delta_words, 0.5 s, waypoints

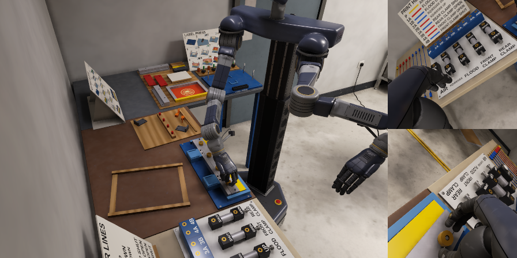R 144 945 881, 0 100 0, 59 0 -81, 34, tips 15 22 125, 24 71 126, 7 71 125, -10 40 66, -22 39 59. L 530 740 676, 0 100 0, 91 0 42, 96, tips 15 12 123, 21 -106 124, 4 -106 125, -13 -107 122, -28 -104 102. Base. Camera 1014, -1 60 80, 100 1 0

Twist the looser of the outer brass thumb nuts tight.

R left 1 down 13 near 1 tipaway 0 close 6t500505500i500494500m500496500r500500500l500500500 L right 0 B500500500
